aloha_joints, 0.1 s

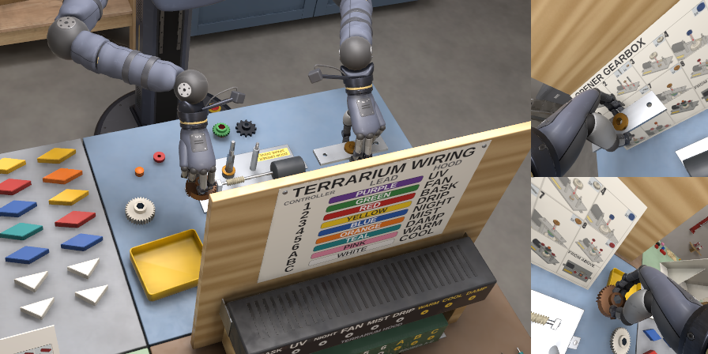R joints 91 38 -86 80 60 -72 55, 692 -228 156, -1 0 -100, 98 -18 -1, 20, tips 15 27 124, 24 62 125, 6 62 125, -10 42 56, -22 42 51. L joints 94 12 -76 45 64 -69 30, 768 102 223, 2 0 -100, -100 7 -2, 39, tips 16 -19 124, 24 -72 126, 7 -73 125, -10 -43 56, -22 -42 51. Torso joints 621. Camera 1674 -745 1571, -52 36 -78, 43 89 13
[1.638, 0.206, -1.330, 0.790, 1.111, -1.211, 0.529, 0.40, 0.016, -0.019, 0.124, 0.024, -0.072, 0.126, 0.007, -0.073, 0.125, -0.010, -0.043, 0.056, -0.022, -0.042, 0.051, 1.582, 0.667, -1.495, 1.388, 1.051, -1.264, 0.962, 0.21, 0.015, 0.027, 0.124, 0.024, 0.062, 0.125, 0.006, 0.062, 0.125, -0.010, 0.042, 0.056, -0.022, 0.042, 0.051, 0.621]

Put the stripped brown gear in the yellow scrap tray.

[1.638, 0.207, -1.329, 0.792, 1.111, -1.212, 0.529, 0.25, 0.017, -0.039, 0.120, 0.023, -0.062, 0.123, 0.006, -0.063, 0.122, -0.010, -0.043, 0.056, -0.022, -0.042, 0.051, 1.539, 0.646, -1.487, 1.212, 1.045, -1.173, 0.865, 0.06, 0.016, 0.045, 0.119, 0.022, 0.052, 0.122, 0.006, 0.053, 0.121, -0.011, 0.042, 0.056, -0.022, 0.042, 0.051, 0.621]
